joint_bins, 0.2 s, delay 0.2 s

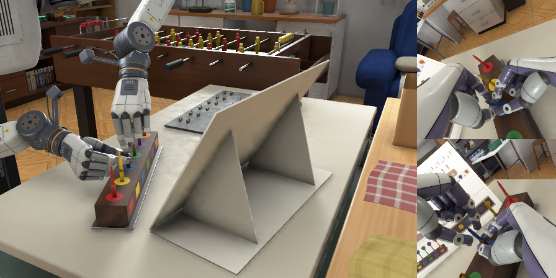R joints -3 4 -49 109 -55 -45 135, 475 83 73, 61 74 -28, 77 -64 0, 0, tips 15 38 124, 16 56 125, 7 44 64, -10 42 57, -22 41 52. L joints 111 38 -134 119 56 -26 52, 480 86 106, 0 0 -100, -64 76 1, 4, tips 15 -33 125, 15 -61 126, 6 -43 74, -10 -40 66, -21 -39 59. Torso joints 655. Base. Camera 1098 -397 448, -58 71 -40, 78 63 0

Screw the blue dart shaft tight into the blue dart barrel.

128 128 128 126 126 129 130 0 128 128 128 128 128 128 128 128 128 128 128 128 128 128 128 113 108 144 131 125 54 210 11 128 128 128 128 128 128 128 128 128 128 128 128 128 128 128 130 128 128 128
